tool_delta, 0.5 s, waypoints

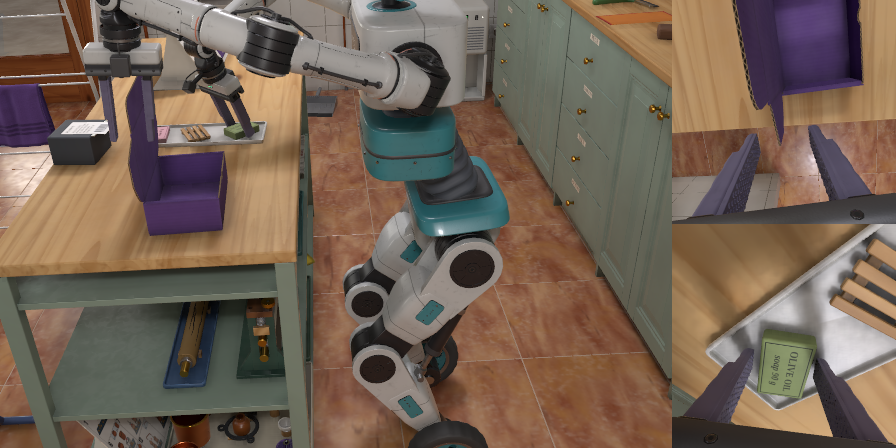R -285 741 1820, 25 94 24, -70 0 72, 68. L -402 524 1280, -7 100 -1, 99 7 9, 56. Base. Camera 762, -2 50 87, 100 4 0

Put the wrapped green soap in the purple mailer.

R500500501500500500480 L500500500 B500500500
